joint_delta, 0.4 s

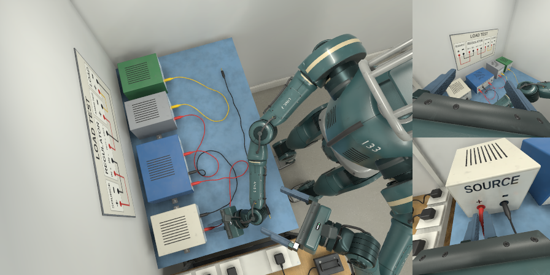R joints 58 -13 -102 45 7 -64 -79, 603 68 58, 82 -13 -55, -14 -99 3, 11. L joints 49 40 -14 134 -107 74 4, 422 99 497, 59 -75 -30, -81 -56 -18, 110. Torso joints 484. Base. Camera 560 69 1291, -7 -27 -96, -90 43 -5

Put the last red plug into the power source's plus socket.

R500512494518484501510489 L500500500499500500499500 B501500500
